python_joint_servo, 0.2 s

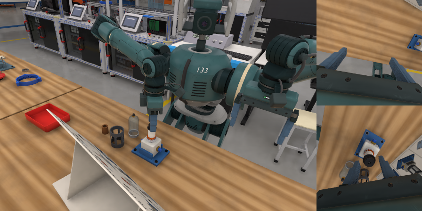R joints 125 13 -107 100 -57 78 128, 380 9 141, 1 0 -100, 75 66 1, 48. L joints -7 126 30 110 131 -94 34, 347 318 244, 0 0 -100, 0 -100 0, 110. Torso joints 254. Base. Camera 852 328 560, -72 -46 -52, -56 82 6
right.servo_j([2.185, 0.221, -1.861, 1.747, -1.000, 1.354, 2.227])
right.gripper.move(0.048)
left.servo_j([-0.126, 2.204, 0.530, 1.923, 2.284, -1.646, 0.596])
left.gripper.move(0.110)
torso.move(0.254)
base.move(0.000, 0.000, 0.000)

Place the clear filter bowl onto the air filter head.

right.servo_j([2.171, 0.226, -1.833, 1.737, -1.005, 1.390, 2.094])
